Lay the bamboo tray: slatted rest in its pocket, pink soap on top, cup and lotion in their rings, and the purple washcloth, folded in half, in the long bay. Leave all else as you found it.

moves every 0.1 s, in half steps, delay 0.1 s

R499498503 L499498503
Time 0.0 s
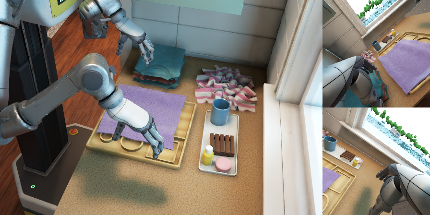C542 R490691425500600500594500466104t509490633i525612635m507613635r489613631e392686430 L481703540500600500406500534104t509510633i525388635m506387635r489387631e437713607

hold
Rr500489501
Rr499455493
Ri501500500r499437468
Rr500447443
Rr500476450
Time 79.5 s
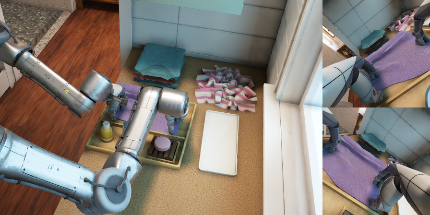C542 R519730480501600502526498597040t514523634i526579636m507579635r489544571e472683378 L470730494501600502474502404039t514477634i526421636m507421635r489457571e378655487

R498502505503500501500i500494500 L496504502508500499500m500504501e508492494
R499502507t501505500m500495500 L497504503t501496500i500506500m500505500e508490494
R499500507502500499500t500501500i500496500m500495500 L498504505t501496500i500507499m500505500e509490496
R499500507i500494500m500495500 L499504507500500500500i500507500m500505500
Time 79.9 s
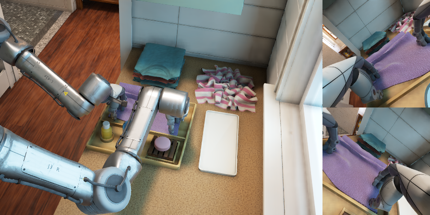C542 R519730481500600503526497597033t514523635i526572636m507573635r489544571e472683379 L470730495502600506474506404032t514475634i526427636m507426635r489457571e379652487

R499500509m500495500 L499504507t501495500i500506500m500505500
R499502509i500495500m500495500 L499504507t501493500i500506500m500506500
R499502509i500494500m500495500 L499504507i500507500m500506500
R501500506i500495500m500495500 L499504509t502491499i500507499m500506499
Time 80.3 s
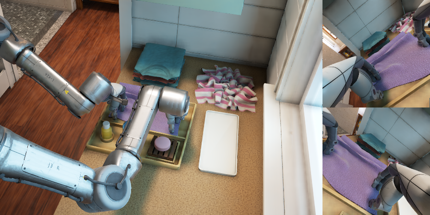C542 R519730482501600503526497597030t513520635i526565636m507567635r489544571e472683380 L471730496502600505474506404025t514474635i526435636m507431636r489457571e380652488

R501500506i500494500m500495500 L499504507t502491499i500507499m500506499
R499500507i500494500m500495500 L499504507t502491499i499507499m500506499
R499500507i500494500m500495500 L499504507
R499500507i500493500m500494500 L499502507t501493499i500505500m499505500
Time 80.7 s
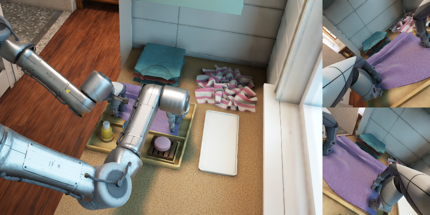C542 R520730484500600503526497597023t513520635i526558636m507561636r489544571e472683381 L471730497502600505474506404014t515469635i526442635m507437635r489457571e380652488

R499500507i500493499m500494500 L499502507t501492499i500505500m500505500
Rm500494499 Li500505499m500505500
Ri499496499m500494499 Lt500498499i500504499m500505500
Rt502515498i498496499m499495498 Lm500505500
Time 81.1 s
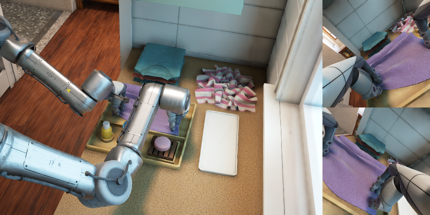C542 R520730485500600503526497597017t514520635i526552635m507554635r489544571e472682382 L471730498502600506474506404006t516467635i526447635m507441636r489457571e380652488

Rt504532492i496489495m499489494r500500497 Lt501496499i499499500m500501499
Rt506545484i494483492m498484490 Lt502481495i497505498m499507496r500500499
Rt505541482i494484492m497484490r500500497 Lt504466487i496512494m498513492r500500497
Rt505541482m497484491r500500497 Lt506458479i494519490m498519489
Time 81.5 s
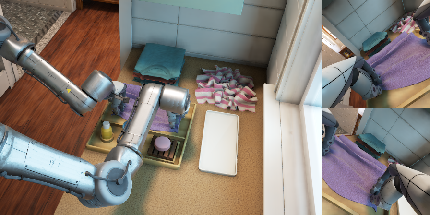C542 R520730485500600503526497597000t516532633i524547633m507549633r489544568e472682382 L471730498502600506474506404002t516463634i526448635m506443634r489457570e380652488

Rt505541482m497484490r500500497 Lt505459479r500500497
Rt505541482i494485492r500500497 Lt505460479i492517491r500500497
Rt505542481r500501497 Lt505460480i493518491m499517490r500500497
R498492501t505542480r500501497 L496496500t505460480i493519491r500499497
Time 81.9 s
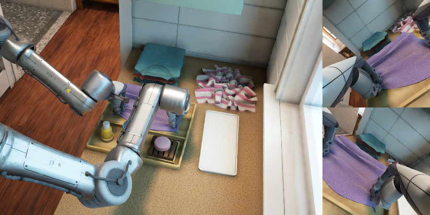C542 R520730485501600503526497597000t516533634i525548634m507549634r489544565e472682382 L471730498502600506474506404000t517462634i526448635m506445634r489457566e380652488

R500474504t505542480m497483489r500501497 L497476503t505460479m499518490r500499497
R502450510t505542480r500501497 L498454510t505459479i493521489r500499497
R503428518t505542480 L499432518t506458478i493520489m498519489r500499497e501460523
R504418524t505542480r500501499 L502420525t506458478
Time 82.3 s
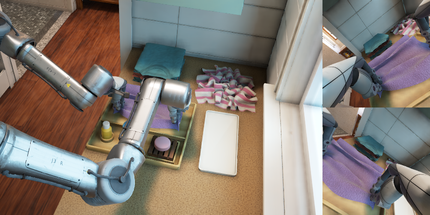C542 R521722487501600503526497597000t516534634i525548634m507549634r489546561e474680383 L472722500502600506473506404000t517461634i526448635m506445634r489455562e379647492

R506416534t505542480 L506416534t506459478r500499498
R508418538t505542480 L508418538t506459479r500498499
R510418539t505542480 L506420539t506459479
R510418535t505542480 L507420536t506459479e504452514
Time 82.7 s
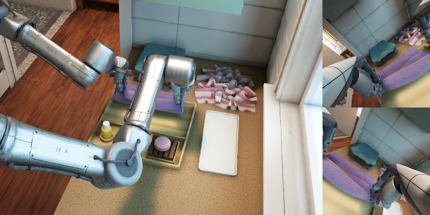C542 R523705494500600503526497597000t516534634i525549634m507549634r489546560e478672391 L474705508502600506473506404000t517461634i526448635m507445634r489453560e378638497

R509416531t505542480 L504416531t506459479e505448513
R507412525t505542480 L506414524t506459479e504450509
R506412519t505542480 L503414518t506459479e505456507
R504414516t505541480 L504416514500498500500t506459479e507456501
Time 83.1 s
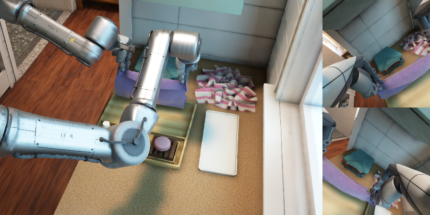C542 R525688500501600503526497597000t516534634i525549634m507549634r489546560e482662398 L475688513502600506473506404000t517461634i526448635m507445635r489453560e379627500

R505422513500498500500t505541480 L503422512t506459478e508460499
R505432511t505542480 L504432509t506459478e511464495
R503442507t505542480 L503444507t506459478e508472494
R500458504t505542480 L502458504500498500500t506459478e508476492
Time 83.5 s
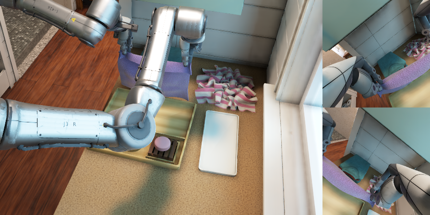C542 R527674503500600503525497597000t516534634i525549634m507549634r489546560e485654403 L477674515502600506474506404000t517461634i526448635m507445635r489453560e379619501

R499476503t505541480 L498476501t506459478e508490492
Rt505541480 Lt506459478
Rt505541480 Lt506459478
Rt505542480 Lt506459478
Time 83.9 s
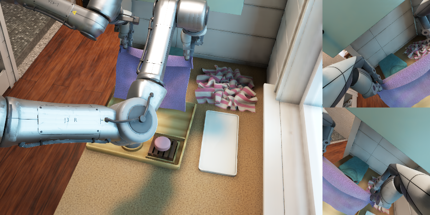C542 R527671503500600503525497597000t516534634i525549634m507549634r489546560e485652404 L477672516502600506475506403000t517461634i526448635m507445635r489453560e380617500

Rt505542480 Lt506459478
Rt505541480 Lt506459478
Rt505541480 L495498498t506459478
Rt505541481 Lt506459478
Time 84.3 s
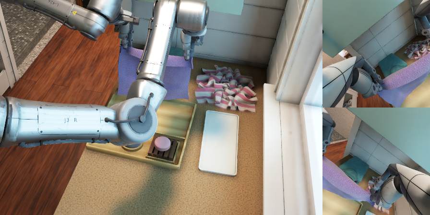C542 R527671503500600503525497597000t516534634i525549634m507549634r489546560e485652404 L477672516502600506475506403000t517461634i526448635m507445635r489453560e380617501

Rt505541481 Lt506459478
Rt505542480 Lt506459478
Rt505541480 Lt506459478
Rt505541480 Lt506459478
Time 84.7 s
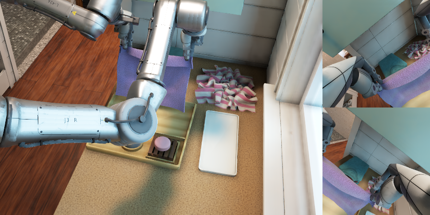C542 R527671503500600503525497597000t516534634i525549634m507549634r489546560e485652404 L477672516502600506475506403000t517461634i526448635m507445635r489453560e380617501

Rt505541480 Lt506459478
Rt505541481 Lt506459478
Rt505541481 Lt506459478
Rt505541480 Lt506459478
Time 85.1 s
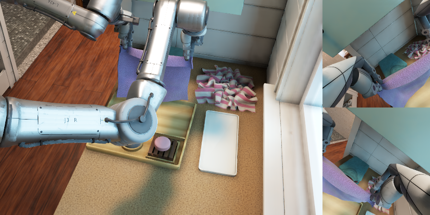C542 R527671503500600503525497597000t516534634i525549634m507549634r489546560e485652404 L477672516502600506475506403000t517461634i526448635m507445635r489453560e380617501

Rt505541480 Lt506459478
Rt505541480 Lt506459478
Rt505541481 Lt506459478
Rt505541481 Lt506459478
